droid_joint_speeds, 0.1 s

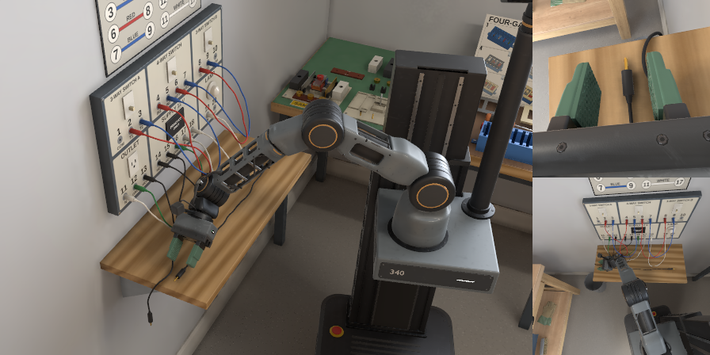R joints 84 55 80 -101 -53 -123, 269 -581 51, 82 -24 -53, -29 -96 -2, 45. Torso joints 466. Base. Camera 1388 -236 1213, -78 -10 -62, -15 99 3

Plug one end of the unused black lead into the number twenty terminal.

[0.00, 0.16, -0.06, 0.07, 0.01, -0.11, 0.78, 0.000, 0.000, 0.000, 0.00]
